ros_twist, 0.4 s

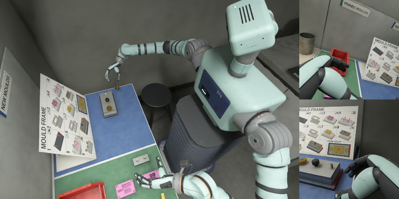R 452 -448 887, 12 70 -71, 99 -13 3, 40, tips 13 13 105, 20 66 105, 5 66 105. L 438 164 1029, 21 -87 -44, -94 -30 15, 81, tips 13 10 103, 18 -89 104, 3 -89 105. Base. Camera 512 307 1682, -23 -54 -81, -94 34 4

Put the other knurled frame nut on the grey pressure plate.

right_twist: {linear: {x: -0.060, y: -0.058, z: -0.084}, angular: {x: 0.83, y: -0.17, z: -0.43}}
right_gripper: {position: 0.040}
right_thumb: {thumb_x: 0.000, thumb_y: 0.000, thumb_z: 0.000}
right_index: {index_x: 0.000, index_y: 0.000, index_z: 0.000}
right_middle: {middle_x: 0.000, middle_y: 0.000, middle_z: 0.000}
left_twist: {linear: {x: 0.000, y: 0.000, z: 0.000}, angular: {x: 0.00, y: 0.00, z: 0.00}}
left_gripper: {position: 0.081}
left_thumb: {thumb_x: 0.000, thumb_y: 0.000, thumb_z: 0.000}
left_index: {index_x: 0.000, index_y: 0.000, index_z: 0.000}
left_middle: {middle_x: 0.000, middle_y: 0.000, middle_z: 0.000}
cmd_vel: {linear: {x: 0.000, y: 0.000}, angular: {z: 0.000}}
